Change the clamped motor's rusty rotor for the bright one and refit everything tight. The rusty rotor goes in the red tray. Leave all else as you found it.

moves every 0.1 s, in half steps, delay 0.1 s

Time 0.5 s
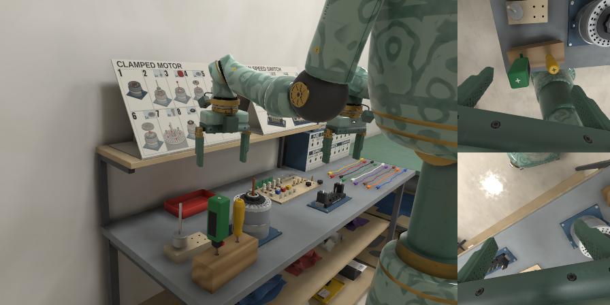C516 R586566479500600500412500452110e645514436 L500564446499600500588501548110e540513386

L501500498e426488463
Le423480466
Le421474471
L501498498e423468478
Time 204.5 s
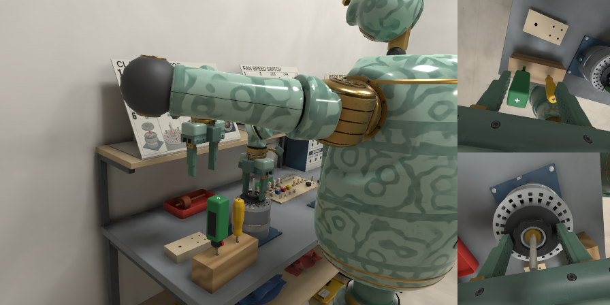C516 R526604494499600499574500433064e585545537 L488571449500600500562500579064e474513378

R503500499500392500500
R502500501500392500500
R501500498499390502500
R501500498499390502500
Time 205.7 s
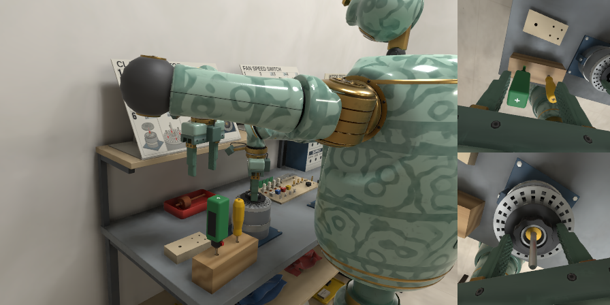C516 R526604494501600499491501600064e587556533 L488571449500600500562500579064e474513378

R502500501499398502500
R500500500500434500500
hold
hold
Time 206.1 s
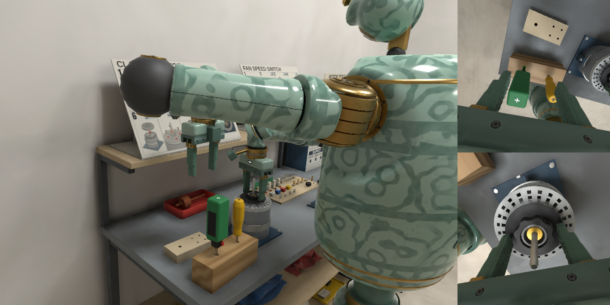C516 R526604494501600500437501578064e588559531 L488571449500600500562500579064e474513378

hold
R502498501499500502460
R502498501499500502460
R501500498500500500460
R503500499500500500490
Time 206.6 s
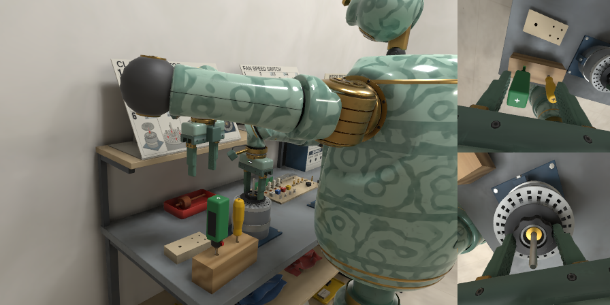C516 R526604494500600500437500578054e588559531 L488571449500600500562500579064e474513378

R501500498500524500490
R501500498501566498490e499496504
R501500498501598498500
R501500498501608498500
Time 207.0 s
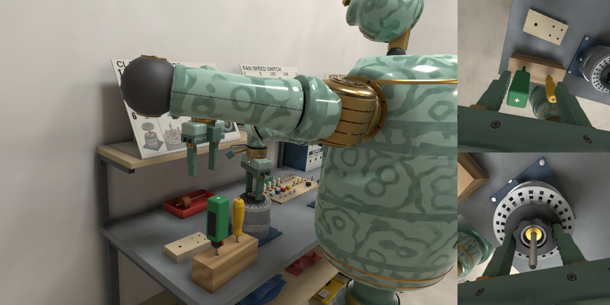C516 R526604494500600500463500593054e588559532 L488571449500600500562500579064e474513378

R501500498501610498500
R500500500501610498500
R500500500501610498500e498486506
R502500501501610498500
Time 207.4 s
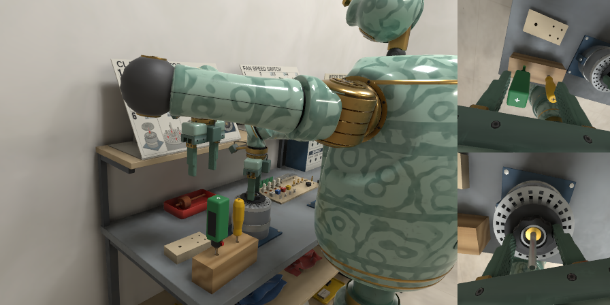C516 R526605494500600499542501591054e587555534 L488571449500600500562500579064e474513378

R502500501503610499500
R502500501501610498500
R502500501501608496500
R501500503501610496500e494484504
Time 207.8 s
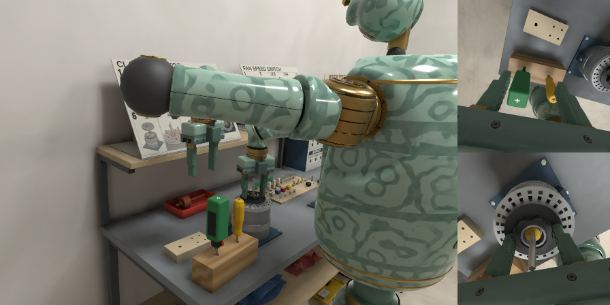C516 R526605494499600499594501533054e587551535 L488571449500600500562500579064e474513378

R503500503501610496500
R503500503501610496500
R504500501499608496500
R504500501499610496500
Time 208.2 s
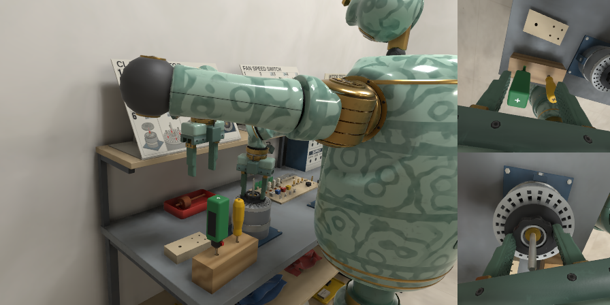C516 R525605494498600500590502456054e586548537 L488571449500600500562500579064e474513378

R506500502499608496500
R506500502498608495500e493482502
R506500502498610495500
R506500500498610495500
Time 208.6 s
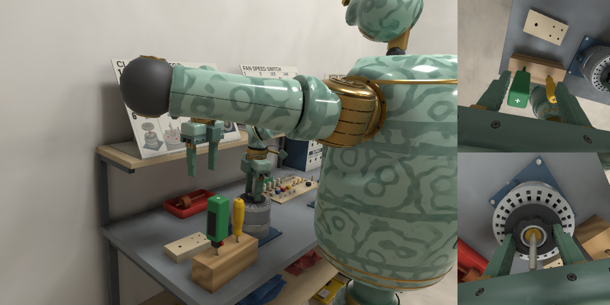C516 R525605494498600501531502405054e585544537 L488571449500600500562500579064e474513378

R506500500498610495500
R506500500497608497500e495484502
R506500500499608497500
R505498498498610499500
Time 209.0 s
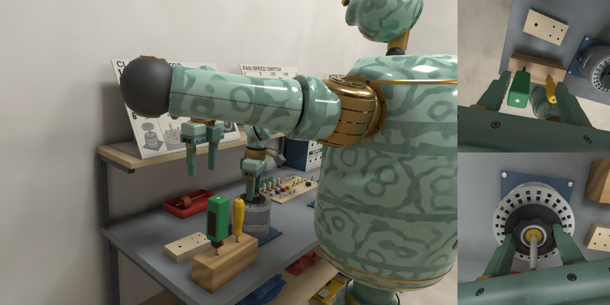C516 R525605494499600502453501412054e583539538 L488571449500600500562500579064e474513378

R505498498498608499500
R505498498498610499500
R505498498498586499500
R505498498498542499500e502500501
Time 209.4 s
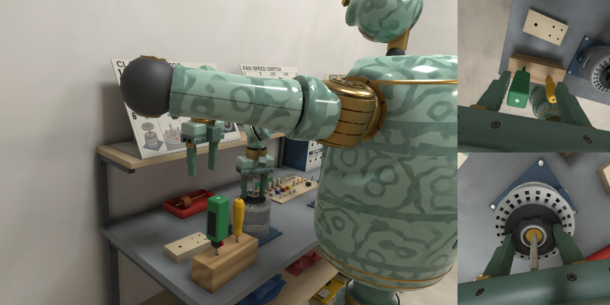C516 R526605495500600501404500471054e581535538 L488571449500600500562500579064e474513378

R503498497498512499500
hold
hold
R503498497498498499510
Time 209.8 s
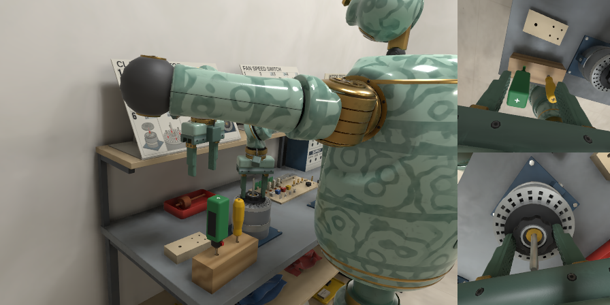C516 R526605495500600501402500482054e582534538 L488571449500600500562500579064e474513378

hold
hold
hold
R500500500500476500500
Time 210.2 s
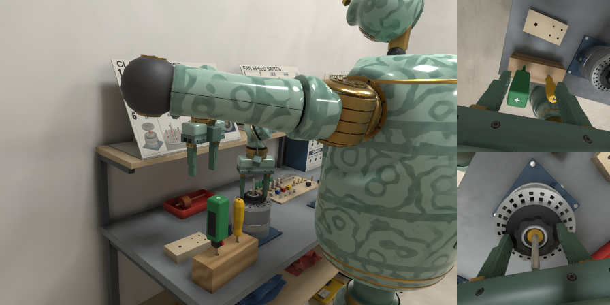C516 R526605494500600500402500481064e582535538 L488571449500600500562500579064e474513378

R500500500500434500500
R503500499499402502500
R502498501499392502500
R500500500499390502500
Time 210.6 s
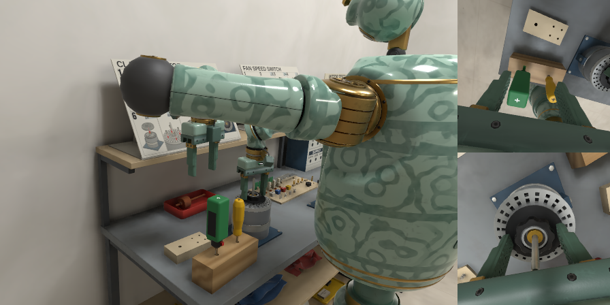C516 R526605494500600500423500436064e582537538 L488571449500600500562500579064e474513378

R500500500500390500500
R501500498500390500500
R501498498499390502500e507524498
R500498500499390502500
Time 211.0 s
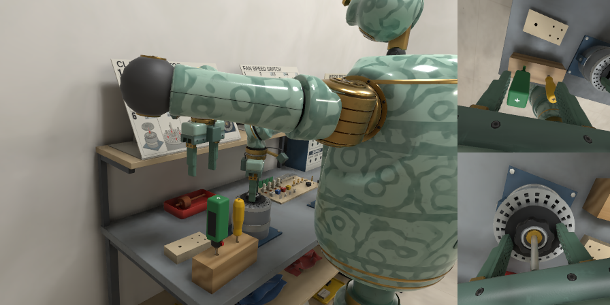C516 R526605494500600500493500400064e583540538 L488571449500600500562500579064e474513378

R502500501499390502500
R500500500499390502500
R501500498501390503500
R500498500501390503500e505522493
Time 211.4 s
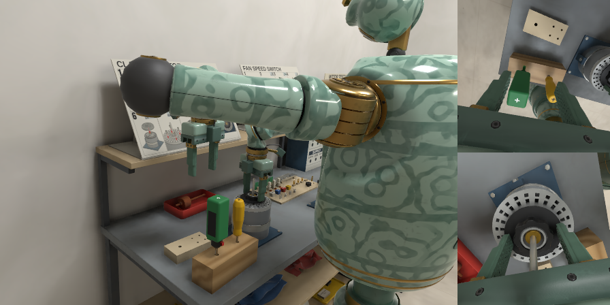C516 R526605494500600499567500426064e585545537 L488571449500600500562500579064e474513378

R502500501500392500500
R502500501500392500500
R501500498499392502500
R501500498499390502500
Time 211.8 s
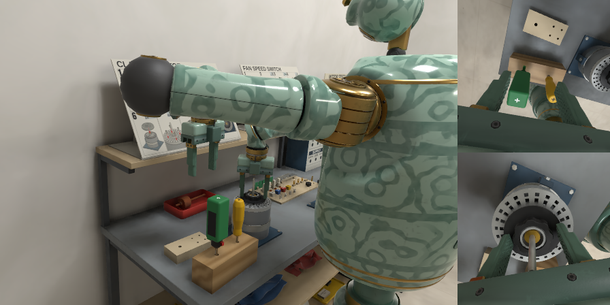C516 R526605494500600499600500496064e586549536 L488571449500600500562500579064e474513378

R501500498499390502500
R500500500499390502500e503522491
R500498500499392502500
R503500499499392502500
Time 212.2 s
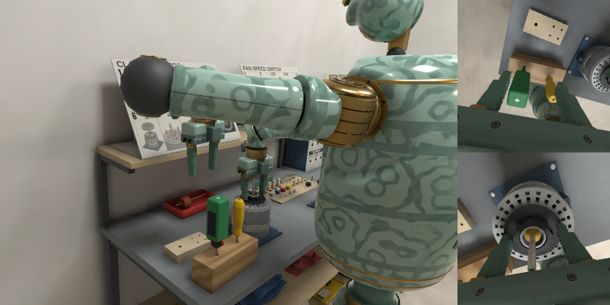C516 R526605494500600499572500569064e587553535 L488571449500600500562500579064e474513378

R503500499499390502500
R500500500499390502500e503520491
R500498500499390502500
R503500499500390500500
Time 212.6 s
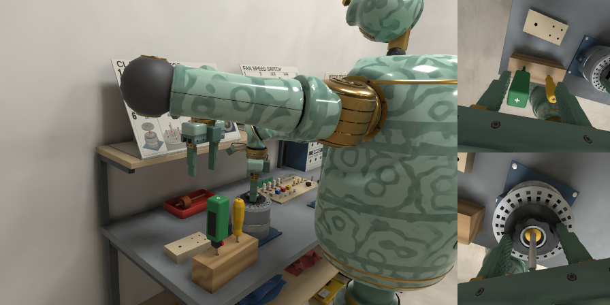C516 R526605494500600499501501600064e587556533 L488571449500600500562500579064e474513378

R503500499501392503500
R500500500499416502500e504518489
R500498500500458500500
R500500500500488500500
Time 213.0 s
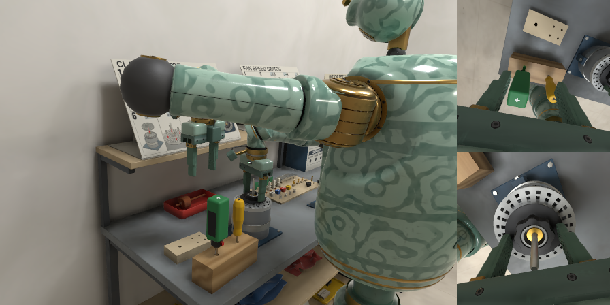C516 R526605494501600500438501579064e588560531 L488571449500600500562500579064e474513378

hold
hold
hold
R502498501500500500460
R502498501500500500460
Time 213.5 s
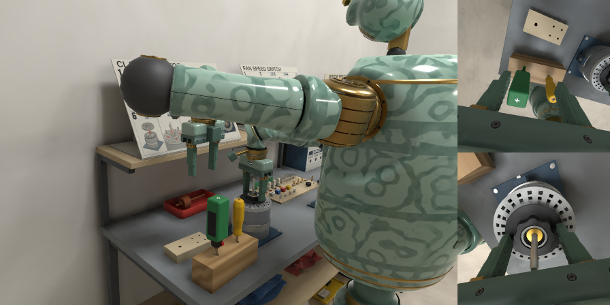C516 R526605494500600500437500578064e588560531 L488571449500600500562500579064e474513378

R501498496500500500460
R501498496500500500490
R501498498500524500490
R501500498500564500490
R501500498501592498500
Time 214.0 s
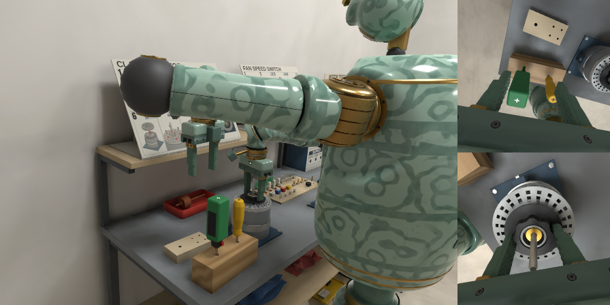C516 R526605494500600500442500581054e588560531 L488571449500600500562500579064e474513378

R501500498501602498500
R501500498501604498500
R501500498501604498500e497488508
R500500500501604498500
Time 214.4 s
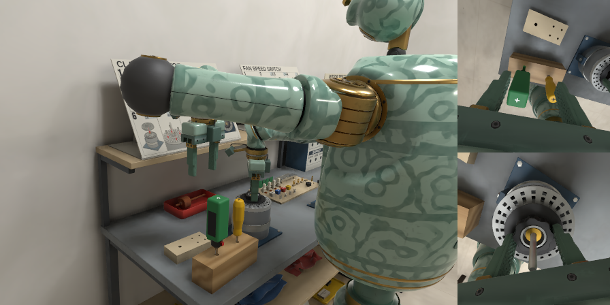C516 R526605494500600500509500600054e587556533 L488571449500600500562500579064e474513378

R500498500501604498500
R500498500501604498500
R501500503503602499500e498486506
R501498503503604499500
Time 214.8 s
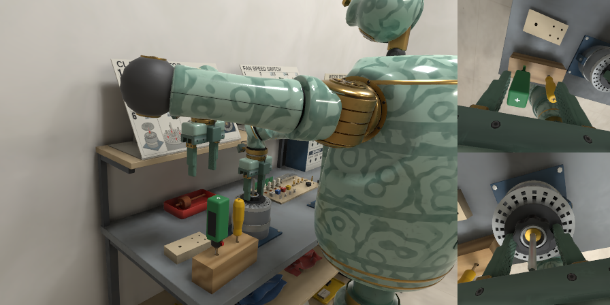C516 R526605494500600499575501566054e587553535 L488571449500600500562500579064e474513378

R501498503501604498500
R501498503501604496500
R503498503501604496500
R503498503501602496500e495484502
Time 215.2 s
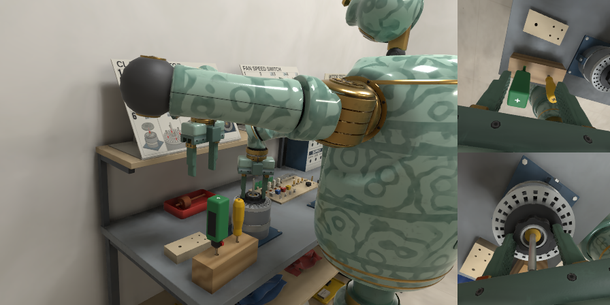C516 R526605494499600499600501496054e586550536 L488571449500600500562500579064e474513378

R503498503501602496500
R506498502499604496500
R506498502499604496500
R506498502499604496500
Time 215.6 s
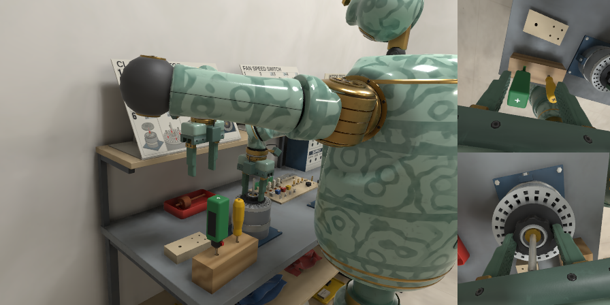C516 R525605494498600500570502429054e585546537 L488571449500600500562500579064e474513378

R506498502498604495500
R506498500498604495500
R506498500497604497500e495486502
R506498500497604497500
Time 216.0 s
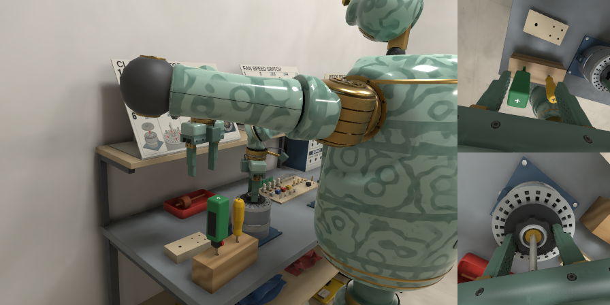C516 R525606494499600501502501400054e584542537 L488571449500600500562500579064e474513378

R507498498497602497500
R505498498499582497500
R504498499500542500500
R502498501500514500500
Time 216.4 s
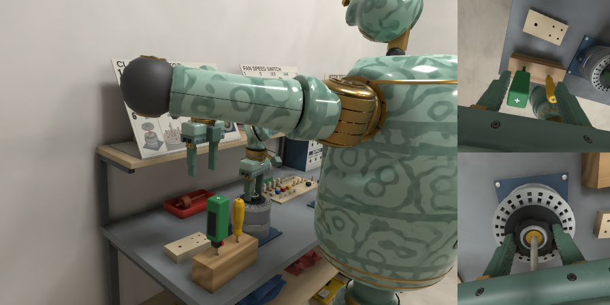C516 R526606494500600501438500421053e583539538 L488571449500600500562500579064e474513378

hold
hold
R501498503500544500500
R501498503500574500500
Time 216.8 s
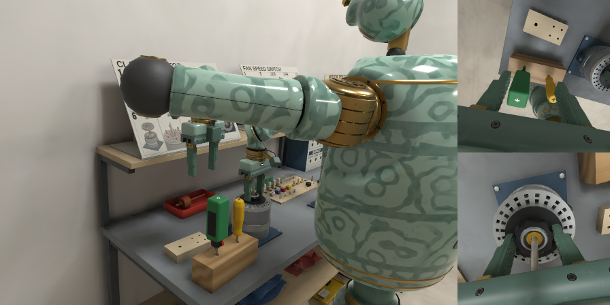C516 R526606494500600500434500425053e583538538 L488571449500600500562500579064e474513378

R499498502500560500490
R501498503500528500490
R501498503502510501490
hold
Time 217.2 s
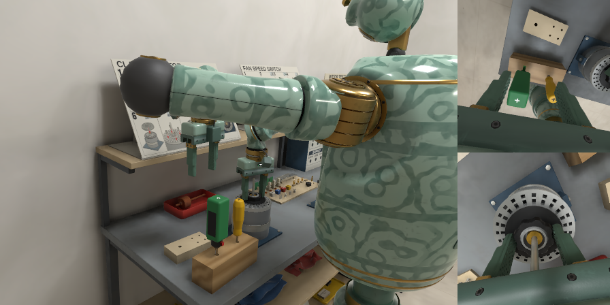C516 R526606494500600500414500450054e582536538 L488571449500600500562500579064e474513378

hold
R501498503501502498500
hold
hold
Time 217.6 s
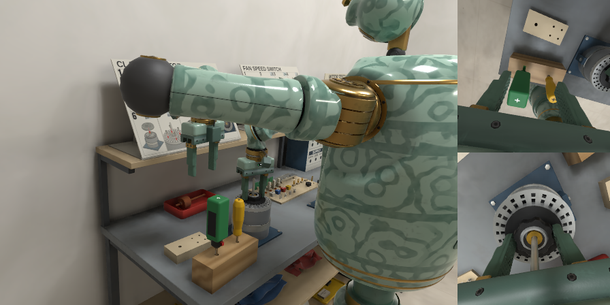C516 R526606494500600500413500451053e582536538 L488571449500600500562500579064e474513378

R501498503501538498500
R501498503501568498500e498492499
R501498503503554499500
R502498501502526501500
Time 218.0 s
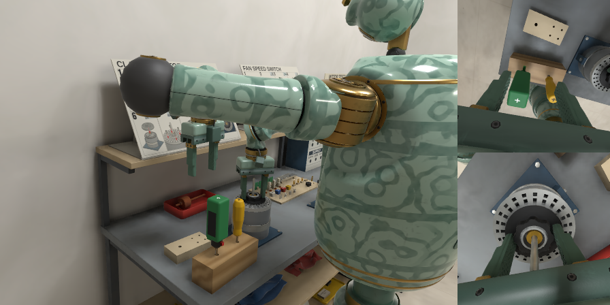C516 R526606494500600500403500475054e582535538 L488571449500600500562500579064e474513378

hold
hold
R502498501500506500510
hold
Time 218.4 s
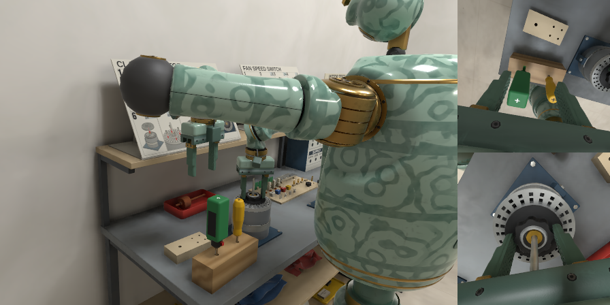C516 R526606494500600500402500480055e582535538 L488571449500600500562500579064e474513378

hold
R503500499
hold
hold
hold
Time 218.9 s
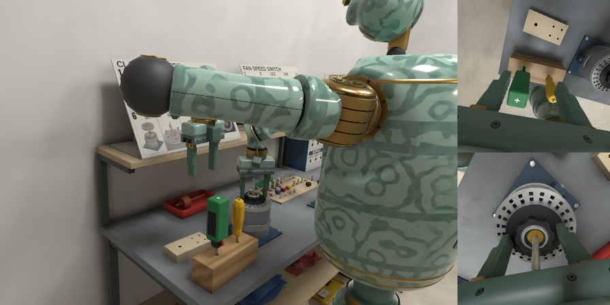C516 R526605494500600500402500482064e582535538 L488571449500600500562500579064e474513378

R500460500
R503422503
R515404512499500502500
R532404522499500504500
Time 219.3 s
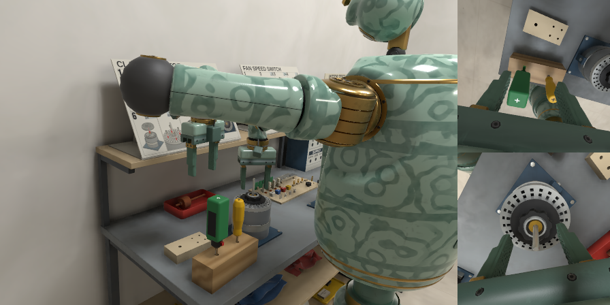C516 R527595495500600501402500482064e582530539 L488571449500600500562500579064e474513378

R558420534
R577436541
R589450543e584466545
R593454542e591474542
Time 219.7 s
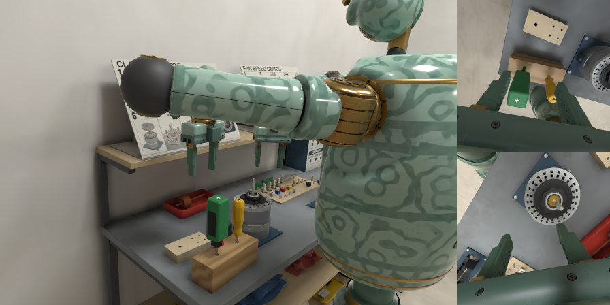C516 R539580502498600500402498482064e593517548 L488571449500600500562500579064e474513378

R588454540499500496500
R576456536500498494500
R546472521
R519490507
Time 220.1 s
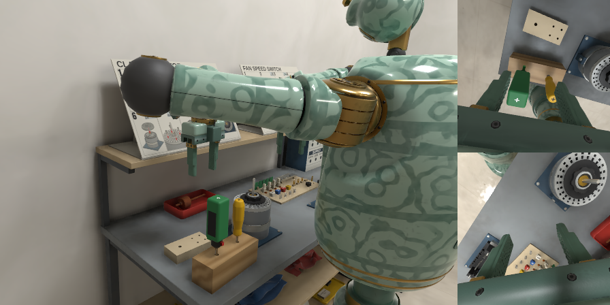C516 R556571510499600500402499482064e611511555 L488571449500600500562500579064e474513378

hold
hold
hold
hold
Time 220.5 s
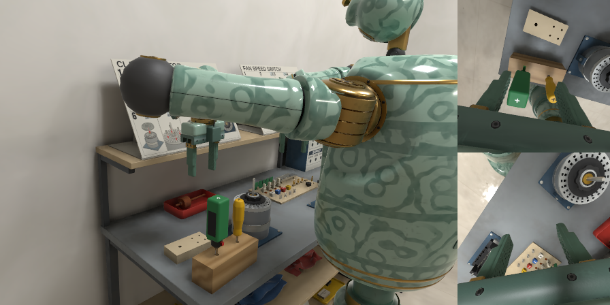C516 R557571510500600500402500482064e614510555 L488571449500600500562500579064e474513378

hold
hold
hold
R500498500
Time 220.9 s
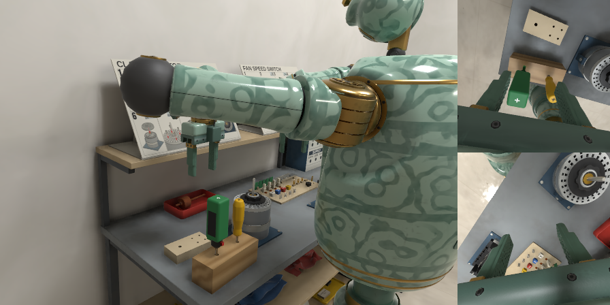C516 R557571510500600500402500482064e613510555 L488571449500600500562500579064e474513378

hold
hold
hold
hold
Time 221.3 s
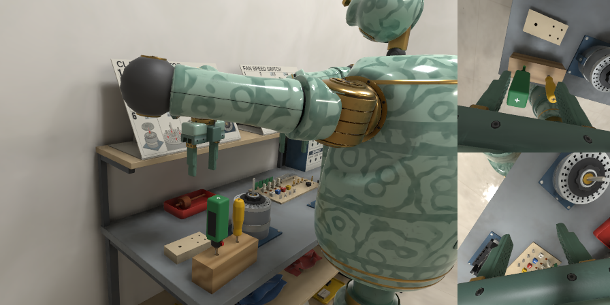C516 R557571510500600500402500482064e613510555 L488571449500600500562500579064e474513378

done
